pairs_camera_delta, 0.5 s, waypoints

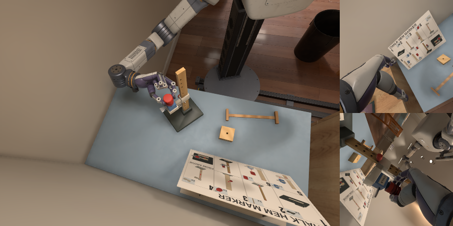R -7 -55 633, 55 76 -34, 82 -58 4, 28, tips 15 23 124, 24 67 126, 7 67 125, -10 43 56, -22 41 51. L 470 -37 417, 13 34 93, 37 -89 28, 96, tips 15 12 123, 21 -106 124, 4 -106 125, -13 -107 122, -28 -104 102. Base. Camera 1576, -13 -34 -93

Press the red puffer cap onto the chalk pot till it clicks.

R: position x=+1 y=+4 z=+13 grip=-15 thumb thumb_x=+4 thumb_y=+33 thumb_z=-12 index index_x=-3 index_y=-18 index_z=-6 middle middle_x=-1 middle_y=-15 middle_z=-6 ring ring_x=+0 ring_y=+0 ring_z=+0 little little_x=+1 little_y=-1 little_z=+1 | L: position x=+0 y=+0 z=+0
